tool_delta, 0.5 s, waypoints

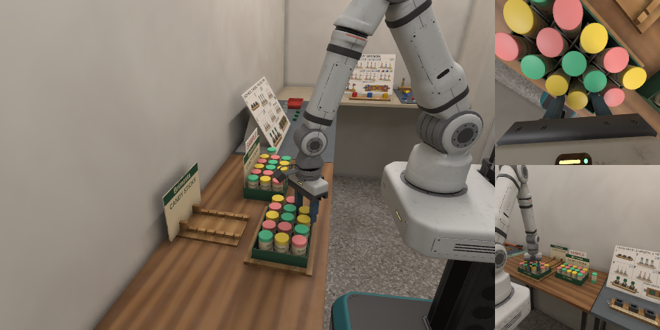R 145 506 685, 0 100 0, -49 0 87, 50. Base. Camera 569, -2 45 89, 100 4 0

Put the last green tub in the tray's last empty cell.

R488531447500500500500 B500500500
